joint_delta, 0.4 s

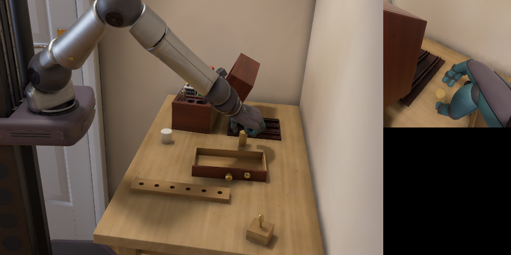R joints 35 52 39 97 33 9 -42, 627 64 63, -3 47 -88, 100 7 0, 40, tips 15 19 125, 24 75 126, 7 74 126, -10 40 66, -21 40 60. Torso joints 666. Base. Camera 443 -1123 667, 1 89 -45, 100 0 3

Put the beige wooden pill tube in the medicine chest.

R499525511503496474491487t500506500i500492500m500491500r500500500l500500500 B500500500
